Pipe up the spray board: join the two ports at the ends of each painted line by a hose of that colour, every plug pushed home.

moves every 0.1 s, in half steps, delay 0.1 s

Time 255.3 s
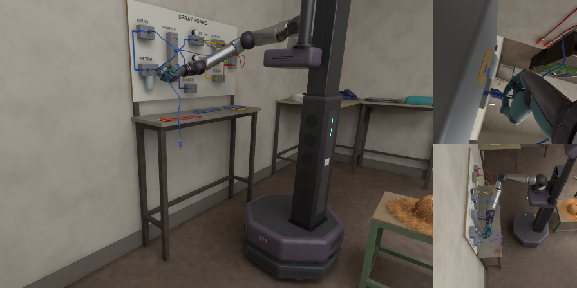C515 R427492591419459459481585451000t514536606i519552608m506545562r490543556l478541551e547448656

hold
R479496543
hold
hold
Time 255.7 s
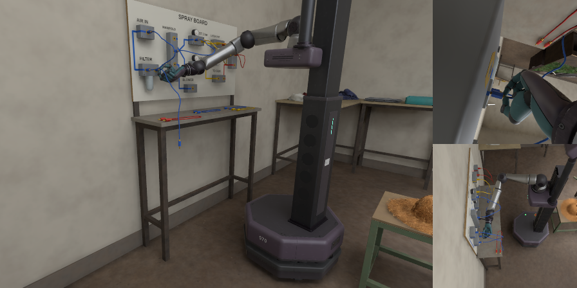C515 R427492592419458459482585450000t514537606i519552608m506545562r490543556l478541551e547447656

hold
hold
hold
hold
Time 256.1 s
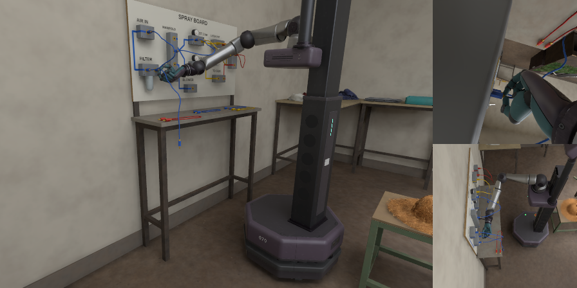C515 R427493593419459459481585451000t513537606i519553608m506545562r490543556l478541551e547447656

hold
hold
hold
Re492480494
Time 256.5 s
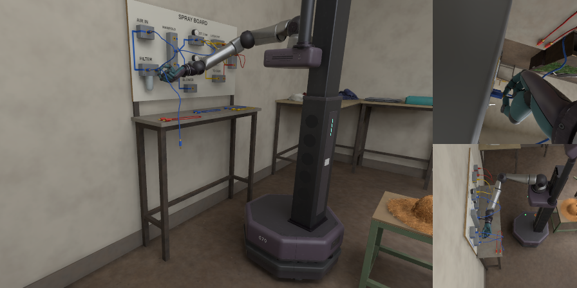C515 R427493593419459459481585451000t513537606i519553608m506545562r490543556l478541551e547447656

R483494536502504499500e481460488
hold
hold
hold
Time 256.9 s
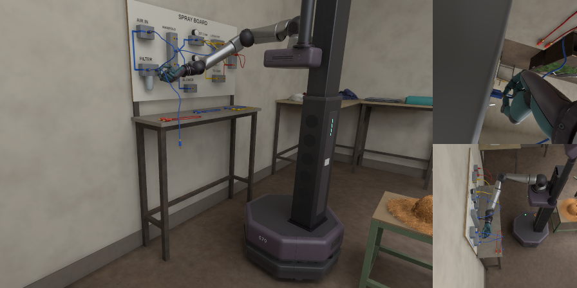C515 R427493593418459459482585451000t513537606i519553608m506545562r490543556l478541551e545444655

Re455422456
Re435386427
Re431382416
Re442408418
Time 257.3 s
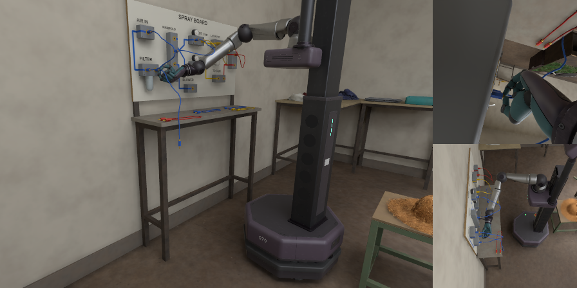C515 R427493593418459459483585450000t513537606i519552608m506545562r490543556l478541551e541436651

Re449430420
R483492536e453442419
R486492528501504502500t507519487i505481485m500500501e463454430
R496496512501502502500t505510494i502492493m500500502r500500503l501499502e474470450
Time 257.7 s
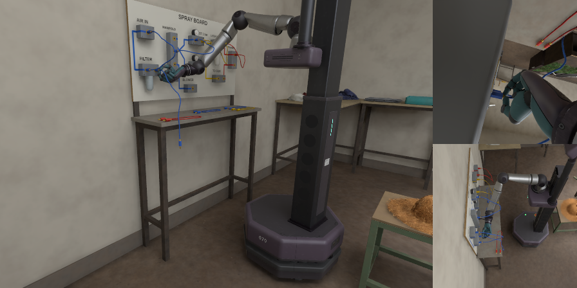C515 R427493593418459459482585451000t513537606i519552608m506545562r490543556l478541551e532423639

R501496502t504497500i499507499m500500506r500497505l501498505
R503498501501500502500t504490501i499513500m500499507r500498509l501497506
R505500502t504488502i498514500m500499505l500499506
R505502502t504488503i499510501r500500504
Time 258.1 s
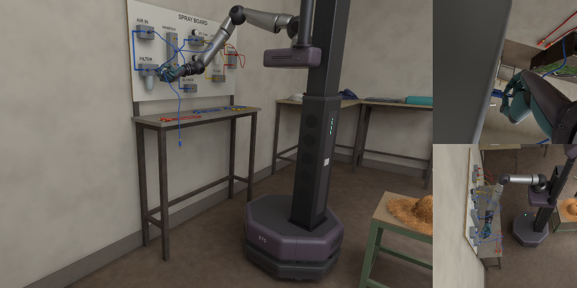C515 R427492594418459460481585451001t515536605i518559607m506544568r490540561l479539556e530419633

R510502503t502494500i499503500m500500505r500500502
R516504505t500500499i500499500
R524508509t499502499
R536512513m500500501
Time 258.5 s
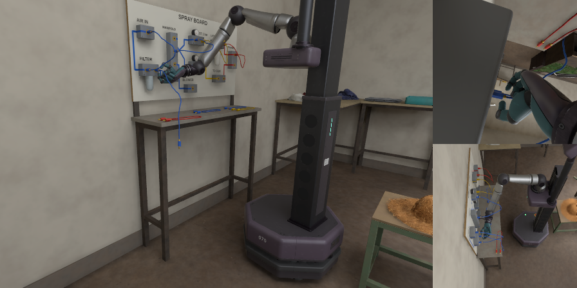C515 R427493594418459460481585451016t518525607i517568608m506544572r490540566l479539559e530419633

R545516508497500499500
R554516496492500494500t500501500
R561518479483502489500
R574522464476504481500
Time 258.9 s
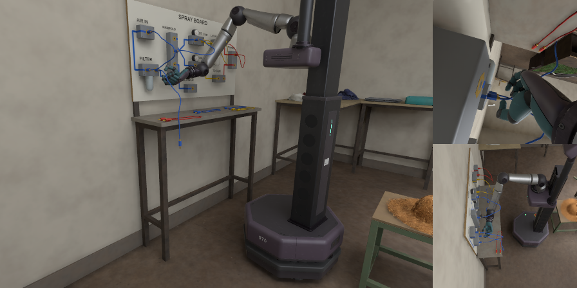C515 R433496595418459460482585450013t517527607i517567607m506544574r490540566l479539559e531419636

R586532449468506475500e512500515
R597544439465506472500e507512514
R602558435464506470500e503528516
R604566433463504473500e500546517
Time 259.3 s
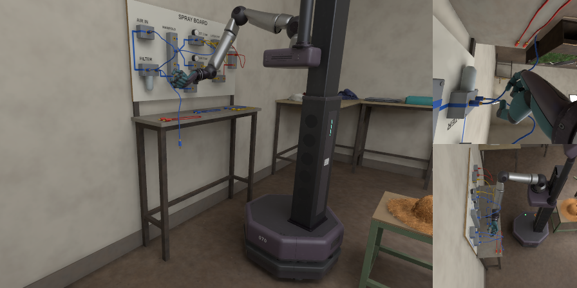C515 R443500590413463467489579440013t517528607i517567607m506544574r490540566l479539559e534418638

R601574431463504473500
R597582433462504471500
R592588437462506471500
R587596438464506470500
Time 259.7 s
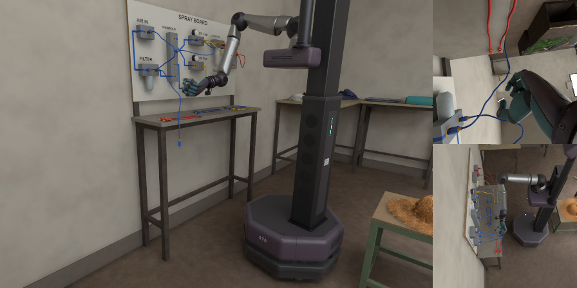C515 R460512579407473477500565424013t517528607i517567607m506544574r490540566l479539559e533427641

R579602441464506470500
R572610444464504470500e493614492
R563618449462504471500e497622486
R552624455462504471500e501626478
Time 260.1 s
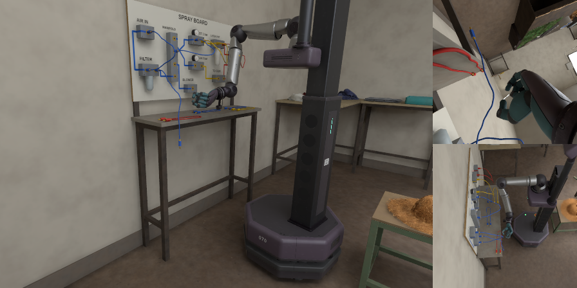C515 R473529570402485484506548413013t517528607i517567607m506544574r490540566l479539559e533443642

R538630464462506471500e506626475
R522634471464506470500e509624465
R502636480464506470500e508616457
R478634493464506470500e507606447
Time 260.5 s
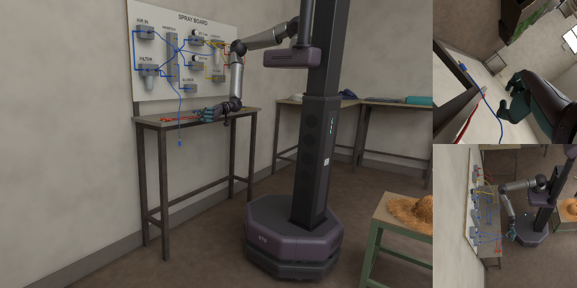C515 R479549564401498489510528405013t517528607i517567607m506544574r490540566l479539559e533463639

R468612500468504475500e499582441
R475572502e495550455
R488536502489502491500
R496512501
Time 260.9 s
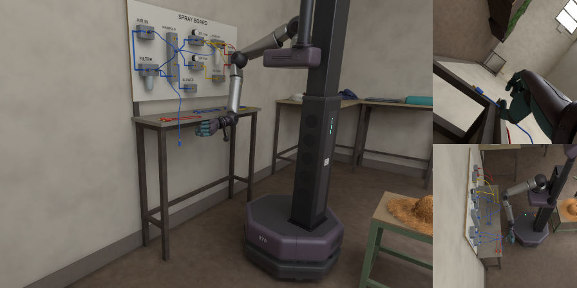C515 R475568563401510491510510401013t517528607i517567607m506544574r490540566l479539559e534477631

hold
hold
hold
R502496499
Re497498503
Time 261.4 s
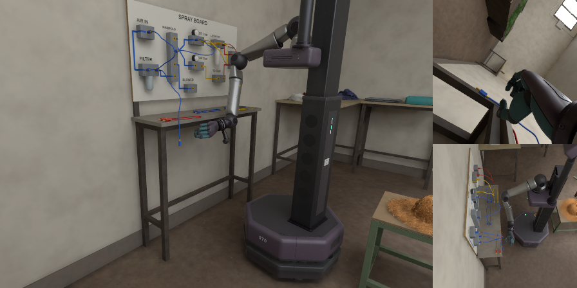C515 R474570563401511491510508401013t517528607i517567607m506544574r490540566l479539559e533478629

Re494500508
Re494502513
Re493504517
Re494506519
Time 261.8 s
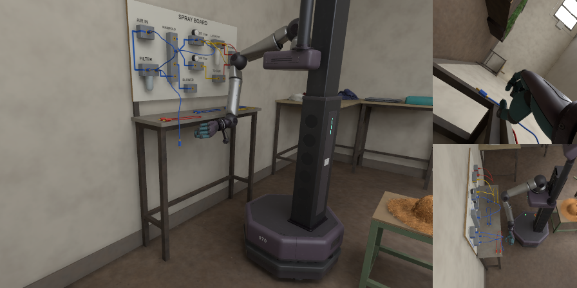C515 R474570563401511491510508401013t517528607i517567607m506544574r490540566l479539559e533478630

Re496506518
Re496506518
R503498501
Re497506510
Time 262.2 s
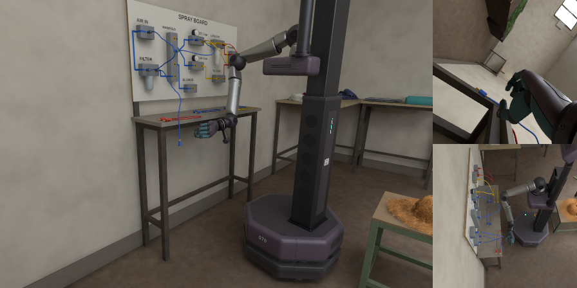C515 R474570563401511491510508401013t517528607i517567607m506544574r490540566l479539559e532479633

hold
R502500499
hold
hold
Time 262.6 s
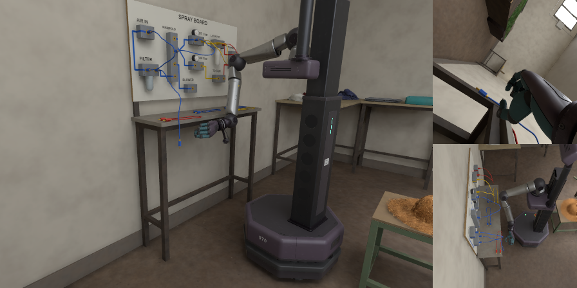C515 R474570563401511491510508401013t517528607i517567607m506544574r490540566l479539559e532480634

R477518506491502492500
R451536512482502485500
R437538513476502481500
R442530509480502484500
R460516507485502488500
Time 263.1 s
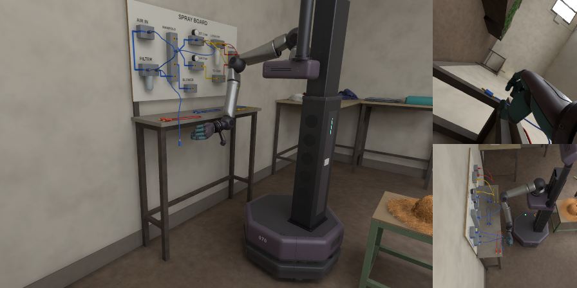C515 R469574565402516491509500400013t517528607i517567607m506544574r490540566l479539559e531483632

hold
hold
hold
hold
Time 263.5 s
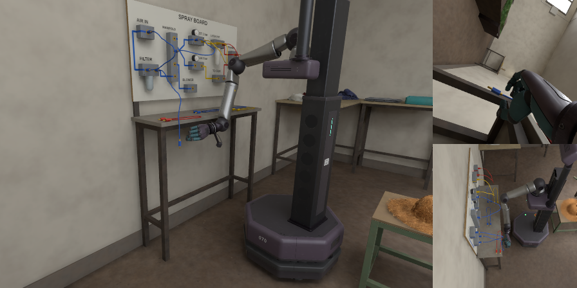C515 R464577565403521491508493401013t517528607i517567607m506544574r490540566l479539559e531485630

hold
R493498492
R484496484497500503500
R475494477
R473494476495500504500
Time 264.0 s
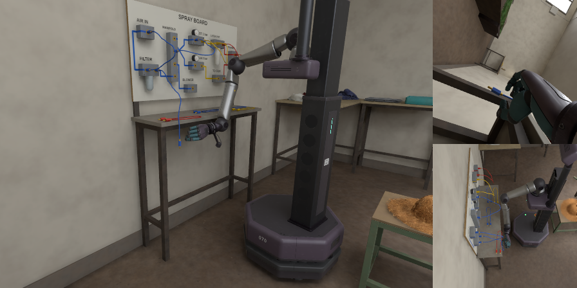C515 R463577565403521491508493401013t517528607i517567607m506544574r490540566l479539559e530485629

R470496481
R472498486
R475498494
R480498496
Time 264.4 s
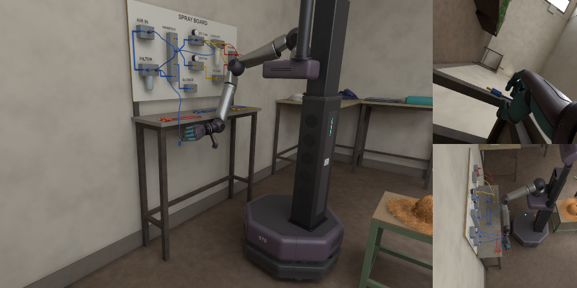C515 R458576561402519490508491401013t517528607i517567607m506544574r490540566l479539559e530487626

hold
hold
hold
hold
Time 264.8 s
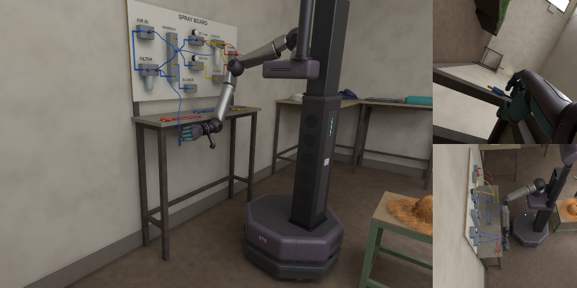C515 R455576561402519490508491401013t517528607i517567607m506544574r490540566l479539559e529487625

Rt500504500i500495500
hold
Rt500504500i500495500
Ri500495500
Rt500502500i500495500
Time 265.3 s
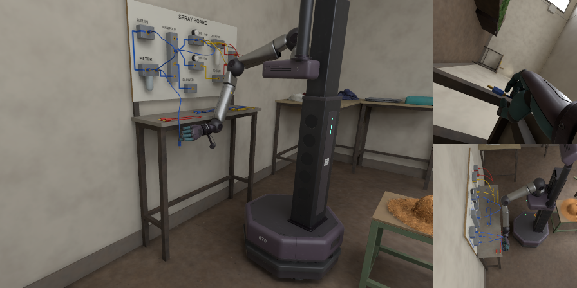C515 R455576561402519490508491401007t517531607i518563608m506544574r490540566l479539559e529487625

Rt500502500i500495500
Rt500503500i501495500
Rt500503500i501495500
Rt500503500i501495500
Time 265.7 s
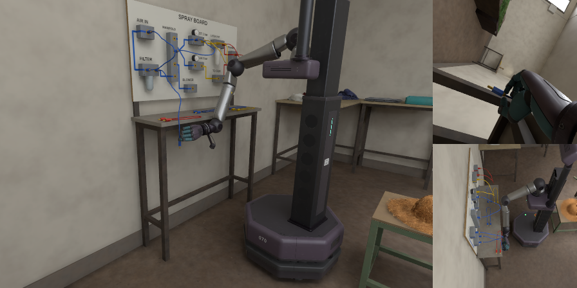C515 R455576561402519490508491401001t517534607i519556608m506544574r490540566l479539559e529487625

Rt500499499i500499499
Rt501503497i501496497m500500499r500500499l500500499
Rt501508495i501492495m500500497r500500497l500500497
Rt501510495i501491495l501500497
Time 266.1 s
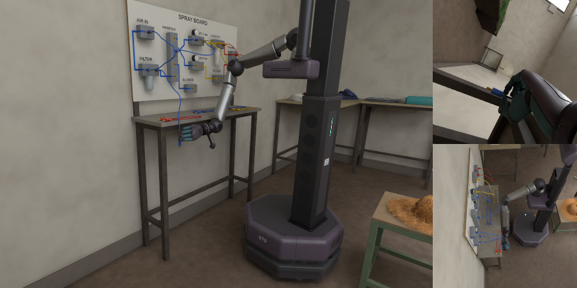C515 R455576561402519490508491401000t517535606i519554608m506544574r490540566l479539559e529487625

R502496499m500500497r500500497
R502494499m500500497r500500497l501501498
R507490496m500500497l500500498
R512486492t501509496i502492496m500500497r500500497l500500498e496488501
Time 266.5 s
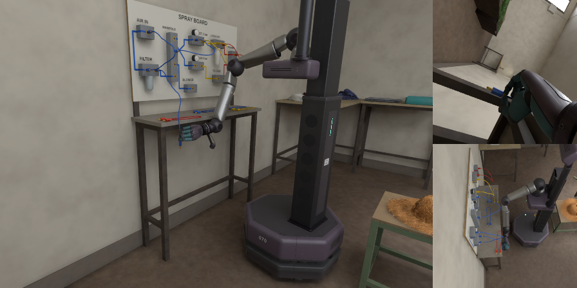C515 R455576561402519490508491401000t518536606i519552607m507544570r490540562l479539556e529487625

R523480481m500500497r500500497l500500498e498488505
R531478474e498486505
R526484478m500500497r500501497l500501498
R519490487
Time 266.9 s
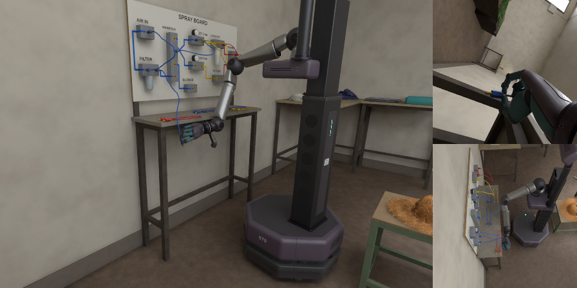C515 R457574559402519490508491401000t517536606i524552607m507544567r491540559l479540553e529485626

hold
Rt502509496m500501498r499501499l500501499
hold
R502498499
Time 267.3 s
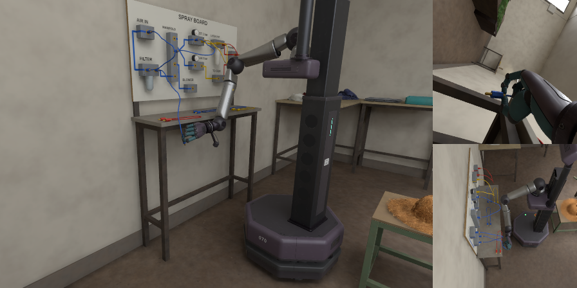C515 R459573557402519490508491401000t517536606i524552607m507545563r490542556l478541551e529484626

R504496499501500502500
R512482492506498504500r500501499
R525466485511496509500
R543444477522494516500
R558428472531492521500e494444525
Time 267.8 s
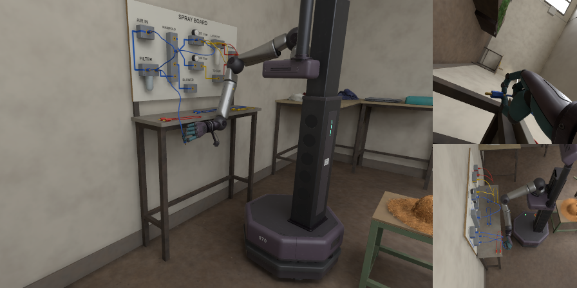C515 R461571556402518490509493401000t517536606i524552608m507545563r490542556l478541551e529483627

R574410468534492526500e492430526
R583398470537490527500
R586386479537490527500
R583380490539490527500
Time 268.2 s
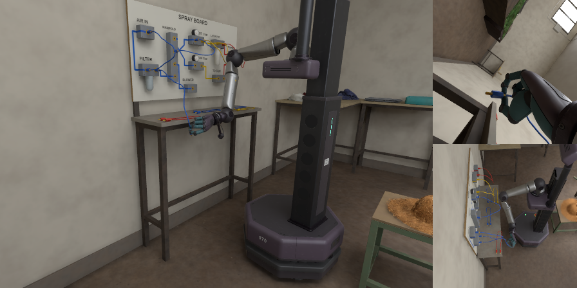C515 R470558552401507488513512402000t517536606i524552608m507545563r490543556l478541551e528473631

R577374508539490527500e502382525
R569372523539490527500
R553372543539490529500
R537374559538488529500
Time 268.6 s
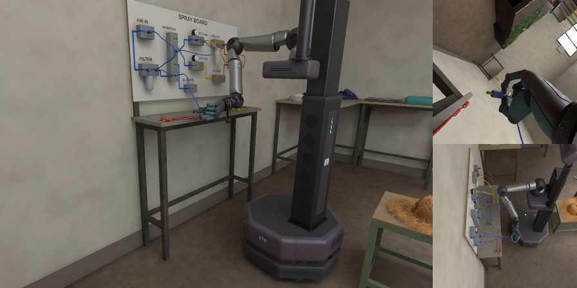C515 R482539551402496483515534407000t517537606i524552608m507545563r490543556l478541551e528456636

R518382576538488529500
R503390590537490527500e554348515
R484402603537490527500
R470412610537490527500
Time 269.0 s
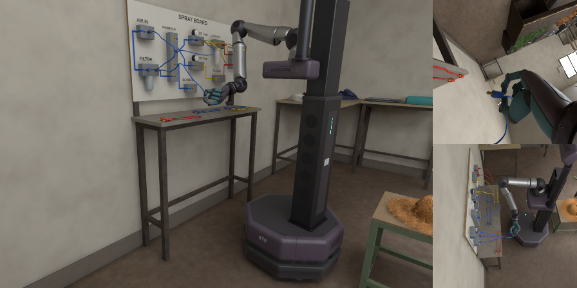C515 R486519562404486475514554417000t517537606i524552608m507545563r490543556l478541551e534432640

R455426615539490527500
R445436618539490527500
R435446620539490527500
R429456620537490527500e528456490
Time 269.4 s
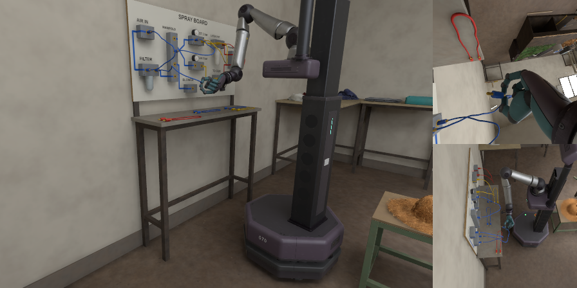C515 R480507579409478466509571430000t517537606i524552608m507545563r490543556l478541551e544414640

R420466618537492527500e514476491
R417474615537492527500e502492495
R417482604537492527500e493506498
R424488594536492526500
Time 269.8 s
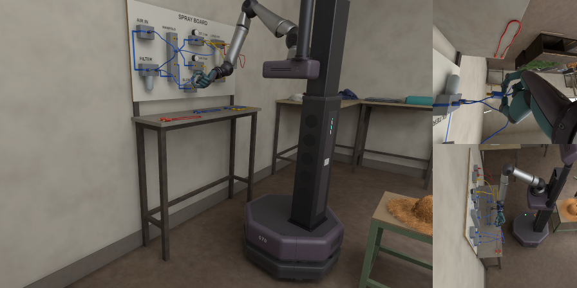C515 R468501597414473456500585447000t517537606i524552608m507545563r490543556l478541551e547408639

R437494575531492521500
R450498557523494517500
R467498534
hold
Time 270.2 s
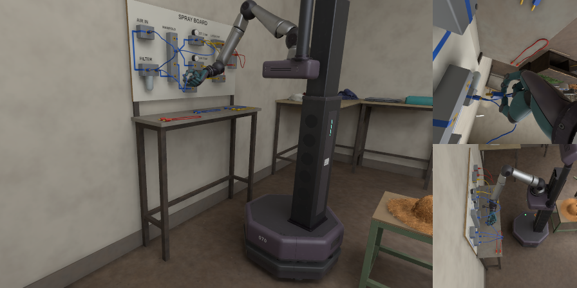C515 R458500609420471448492592461000t517537606i524552608m507545563r490543556l478541551e545411639

R496498508503500503500
R501498502
hold
hold
